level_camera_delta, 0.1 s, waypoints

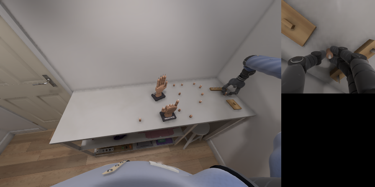R 878 718 645, 0 100 0, -65 0 76, 7, tips 0 -16 177, 15 14 179, -15 13 178. Base. Camera 1605, 0 75 67, 100 1 0

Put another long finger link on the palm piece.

R499491500500500500493t500504498i500495498m500499499 B500500500
